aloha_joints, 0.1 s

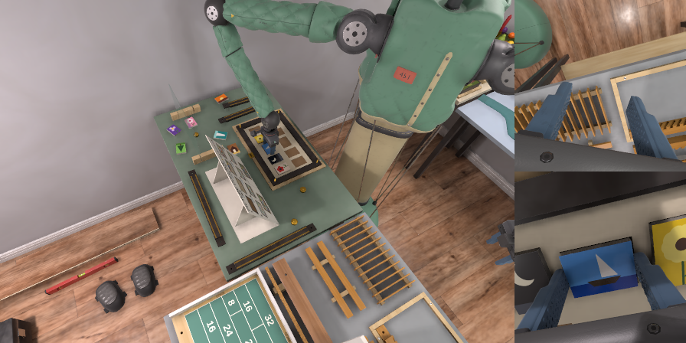R joints 22 89 -98 128 21 -41 -68, 186 -502 22, 0 -1 -100, -61 -79 0, 67. L joints 20 77 -33 134 73 -90 -17, 504 409 333, 0 0 -100, 92 39 0, 58. Torso joints 944. Base. Camera 1115 -153 1267, -51 -23 -83, -41 91 1
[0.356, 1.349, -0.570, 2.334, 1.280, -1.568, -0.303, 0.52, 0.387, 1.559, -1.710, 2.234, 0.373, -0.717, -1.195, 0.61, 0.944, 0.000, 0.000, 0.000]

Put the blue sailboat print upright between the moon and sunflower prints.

[0.356, 1.349, -0.570, 2.334, 1.280, -1.568, -0.303, 0.52, 0.387, 1.558, -1.709, 2.234, 0.376, -0.718, -1.197, 0.75, 0.944, 0.000, 0.000, 0.000]
